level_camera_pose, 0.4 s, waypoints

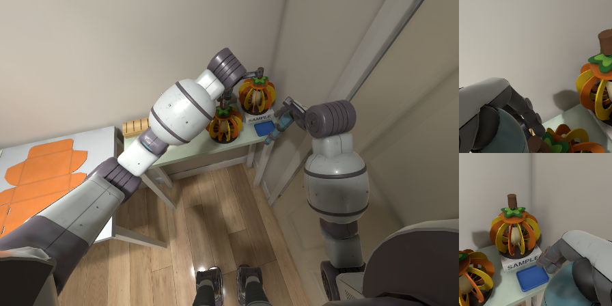R 164 547 434, -47 88 9, 41 12 91, 119, tips 21 -14 152, 30 130 154, 6 130 155. L -25 549 571, 1 100 0, 34 0 -94, 23, tips 22 -36 154, 34 -79 155, 9 -79 155. Base. Camera 758, 0 86 51, 100 0 0
R541637358453588509541512591119t500500500i500500500m500500500 L494637393501600500534500406023t500500500i500500500m500500500 B500500500

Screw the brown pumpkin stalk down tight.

L493637393500600500536500407004t500489497i499506499m500506498 B501501501
